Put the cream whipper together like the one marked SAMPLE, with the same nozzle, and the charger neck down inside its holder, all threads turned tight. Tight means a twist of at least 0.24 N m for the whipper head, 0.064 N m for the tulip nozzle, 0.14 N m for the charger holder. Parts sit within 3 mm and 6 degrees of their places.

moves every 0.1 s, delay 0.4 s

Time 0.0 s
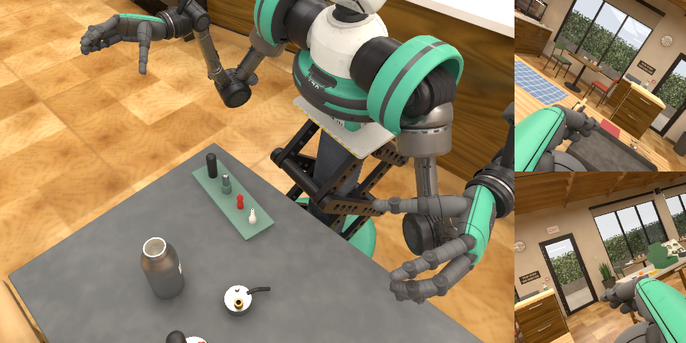C547 R429602422474532409410459511096t515488623i521606624m504606625r487607622l472604602e482674498 L543599316405531502506514599096t515512623i521394624m504394625r487393622l472396602e595669365

hold
R500497500 L500497500
R501491501e505494493 L501491501e501492501
R502483501e510487490 L501484501e502484503
R502476501e511479490 L502477501e503478504
R501473501e508476490 L502474501500500501500e503475501
R500472501e506475491 L501472501e503474500
R499476500500500500500e508477495 L499476500e503476502
R499479500e508478497 L499478499e502477503
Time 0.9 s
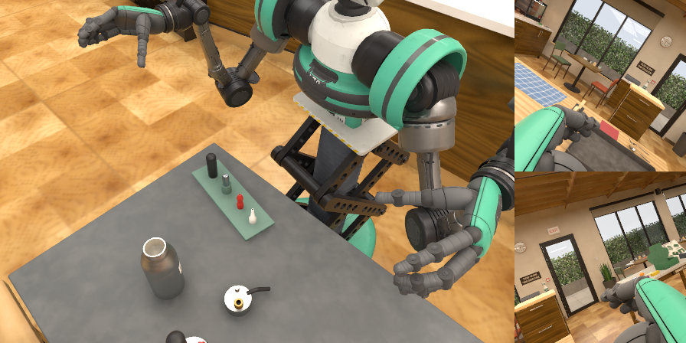C547 R430595423475531409410459511096t515488623i521606624m504606625r487607622l472604602e484669494 L543592316405531502506514599096t515512623i521394624m504394625r487393622l472396602e596663365

R500479500e508479497 L500479500e502478503
R500479500e508479497 L500479500e501478503
R500480500e508478497 L500479500500500499500e501478503
R499480500e508478497 L500480500e501478503
R499480500e507478496 L499480500e501478503
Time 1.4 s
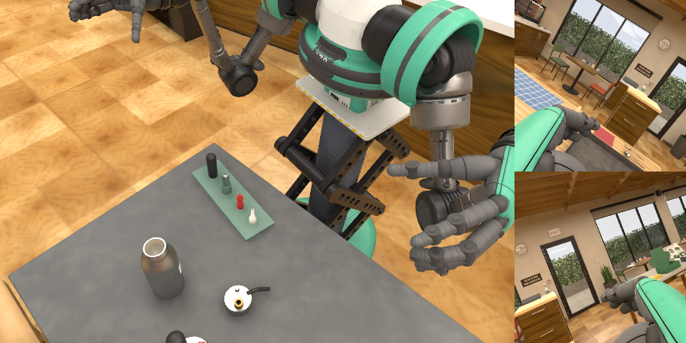C547 R430582423475531408410458511096t515488623i521606624m504606625r487607622l472604602e487656491 L543579317405530502506515599096t515512623i521394624m504394625r487393622l472396602e597650366

R499480499e507479495 L499480499e501479503
R500483499e509480496 L499482499e501480505
R500489499e513484498 L499488500e500485509
R499496500e510492498
Re504498497 L500499500
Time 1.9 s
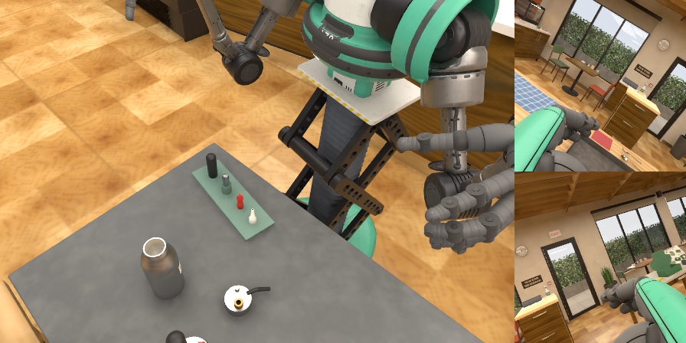C547 R430571423475531408410458511096t515488623i521606624m504606625r487607622l472604602e491644489 L543568316405531502507514599096t515512623i521394624m504394625r487393622l472396602e598638367

hold
hold
L500499500
B500500501
B500500510
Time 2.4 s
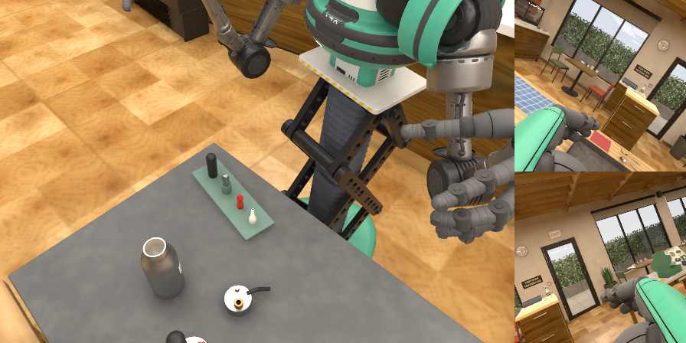C547 R429569422475531409410459511096t515488623i521606624m504606625r487607622l472604602e495640488 L543565316405531502507514599096t515512623i521394624m504394625r487393622l472396602e598634369

B500500525
B500500542
B500500556
B500500565
B500500567
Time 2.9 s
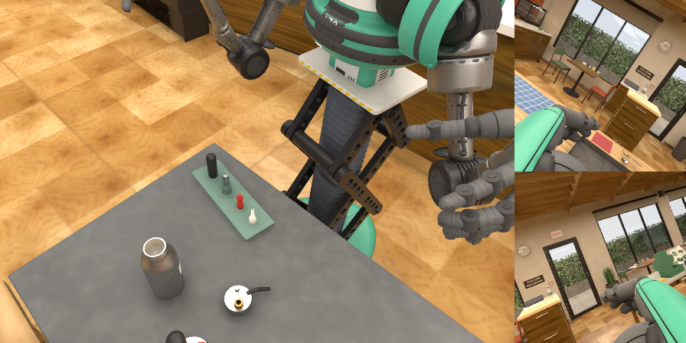C547 R430569418478531408409459508096t515488623i521606624m504606625r487607622l472604602e494640486 L547565316405531499503515599096t515512623i521394624m504394625r487393622l472396602e601634370

B500500563
B500500554
B500500540
B500500522
hold
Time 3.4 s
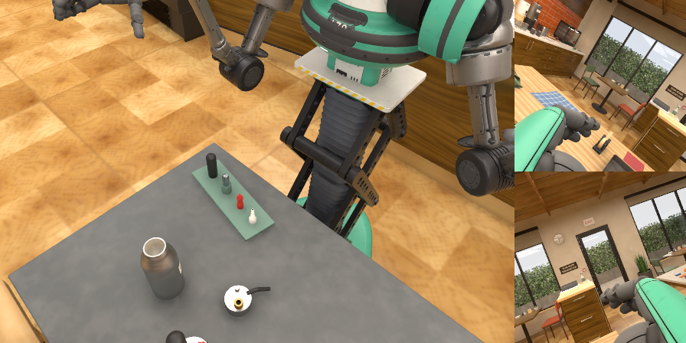C547 R443569390498531405410458488096t515488623i521606624m504606625r487607622l472604602e490640470 L580565316407531478481514597096t515512623i521394624m504394625r487393622l472396602e619634381

hold
hold
hold
hold
hold
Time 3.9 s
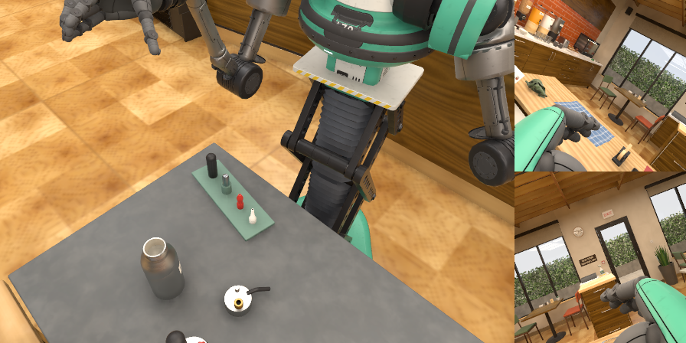C547 R449569381506531405411458481096t515488623i521606624m504606625r487607622l472604602e489640464 L591565318409531471474514595096t515512623i521394624m504394625r487393622l472396602e625634386

Li501500500r500511501l500502501
Li502500500m501500500r500542494l502524507
Lm502500500r502564467l506554496
Li502500500r503552448l507562468
Lr502525456l504539454
Ll502512462
Lr500500495
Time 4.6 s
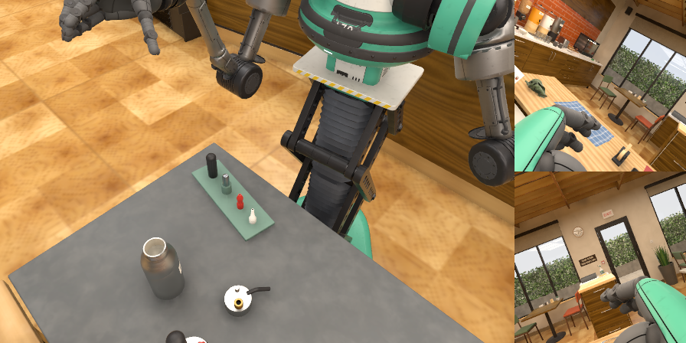C547 R449569381506531405411458481096t515488623i521606624m504606625r487607622l472604602e489640464 L590565318409531471474514595096t515512623i523395624m505394625r488436614l474422609e625634386

Li500502501r500499495l501499494
R500503500 L498503500500500499500t500494501i500508501m500506500
R499508499500499499500e498503510 L495508500499499497500t500489501m500511500l500500499
R498517498501498498500e493504522 L489517499498499493500t500492501
R496527496501497496500e489505533 L482527499497499489500t500495500i500503500
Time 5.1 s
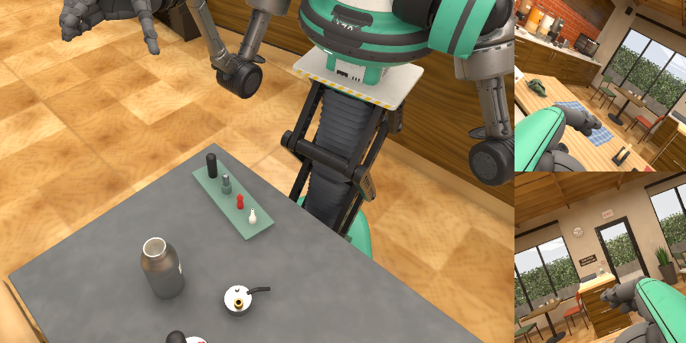C547 R449569381506531405411458481096t515488623i521606624m504606625r487607622l472604602e489640464 L590565318409531471474514595096t515512623i524395624m506394625r490460570l479461561e625634386

R495539495501496495500e496507537 L474538498495498485500t500495501i500503500r500500499
R494550494501494494500e507509534 L468548498494497482500t500486501i500507501m500505500r500500497l500500498
R493556493502493493500e513508530 L465553498494497479500t500499500i500501500m500501500r500500499l501500500
R493560491502493492500e511506527 L464556498494497478500t500503499
R493561491502494492500e507503526 L464557497494497478500r500500501l500500501
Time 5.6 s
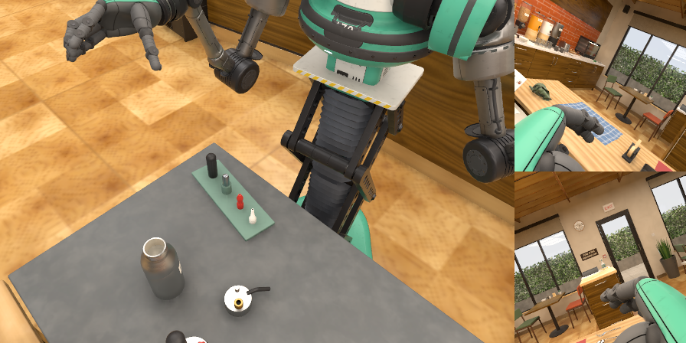C547 R448580380511532406410463477096t515488623i521606624m504606625r487607622l472604602e487643477 L584577317416543467475523594082t515501624i524404626m506405625r490460566l479461560e625639393

R493562492502494492500e503501524 L463558497494497478500r500500501
R493561492502493492500 L462557498494498478500
R493562491502493492500 L462557498494498477500
R493562491501494492500 L462556499495499478500
R493562491501493492500 L460553501497499480500
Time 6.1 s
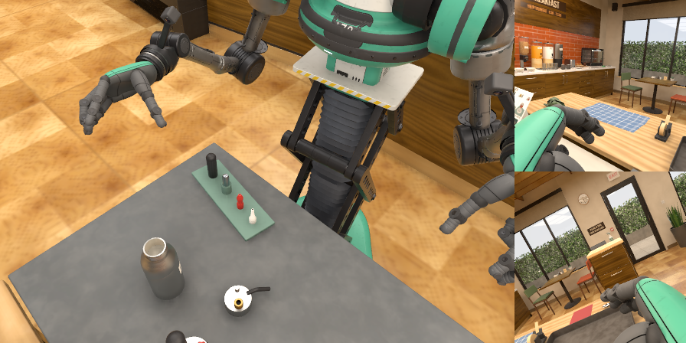C547 R445611376527533409409477465096t515488623i521606624m504606625r487607622l472604602e491645491 L566607315439567457482541589080t515501624i524406626m506406625r490460566l479461559e625644409

R493560492501493492500e482492503 L457549505501500482500e475505497
R492558493501494492500e489496493 L454544509505501483500e473503489
R494551493501495493500 L451539513509502486500e475499478
R495542494501496495500 L448535517513502488500e473495471
R497531495501497496500 L446532519515502490500e470492467
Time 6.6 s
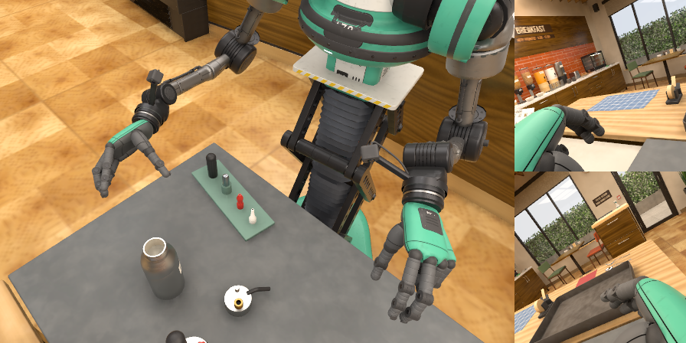C547 R442644371543529415412491453096t515488623i521606624m504606625r487607622l472604602e483642497 L546636315468582452499550587080t515501624i524406626m506406625r490460566l478461559e616647413

R499520497501498497500 L445531520516503491500e468487463
R499511499 L446531521516503491500e465484464
L447529520516503491500e462479465
L451526518515503493500e463477469
L460522515513502494500e467478476
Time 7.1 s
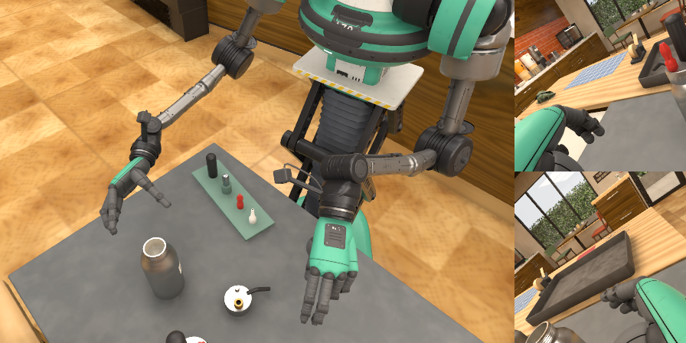C547 R440664369551526418415500447096t515488623i521606624m504606625r487607622l472604602e484642489 L518656325486595473511529595080t515501624i524406626m506406625r490460566l478461559e601644398

L471517512510502496500e474482483
L480511507507502498500e482487490
L489505504504501499500
hold
R500500500
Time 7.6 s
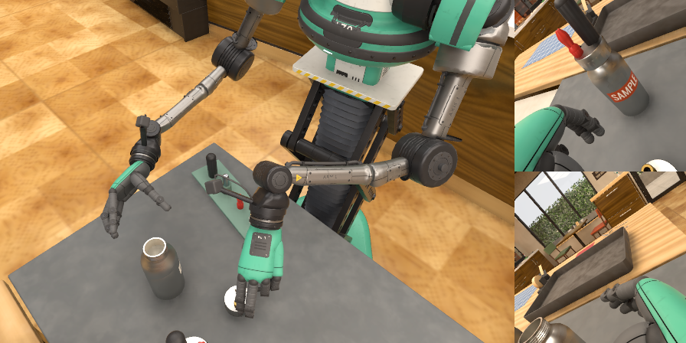C547 R440665369551526418415500447096t515488623i521606624m504606625r487607622l472604602e484643489 L496670335499600497518503598080t515501624i524406626m506406625r490460566l478461559e583633384

hold
hold
hold
hold
R501499500
L501499499
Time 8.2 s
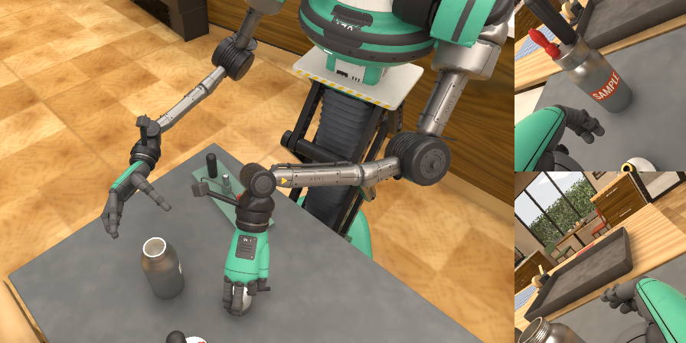C547 R440665369551526418415500447096t515488623i521606624m504606625r487607622l472604602e484643489 L493671336500600500519500598080t515501624i524406626m506406625r490460566l478461559e580632383

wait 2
R501500499 L499501500
R503502493t500505501i500495501m500495500r500495500l500497502 L498506501
R507505486 L497513503
R514509475t500504501i500496501m500495500r500495500l500497502 L497523504
R520513466t500505501i500497500m500499500l500498501 L498530503
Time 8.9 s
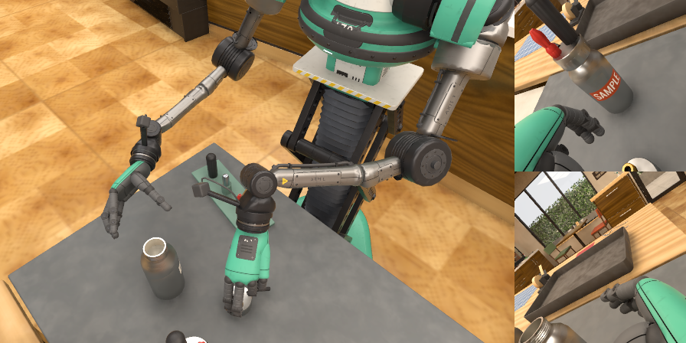C547 R440665369551526418415500447096t515488623i521606624m504606625r487607622l472604602e484643489 L493671335500600500519500598080t515501624i524406626m506406625r490460566l478461559e580632383

R522513462t500501500i500499500m500499500e507499468 L499532502
R522512464500500500500m500499500e503496471 L500529500
R519510468e504495473 L500522500
R516508474e507496475 L500514501
R512506482e506497482 L500507501
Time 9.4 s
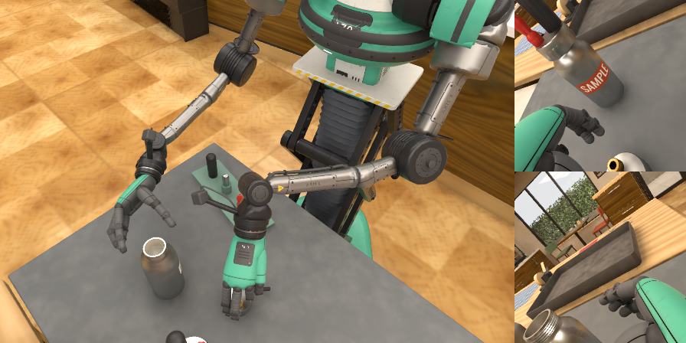C547 R446670357551526418415500447091t515494625i521599626m504601625r488601622l472600604e487643477 L492681337500600500519500598080t515501624i524406626m506406625r490460566l478461559e579633386

R508503489
R504501495
hold
R499500500
hold
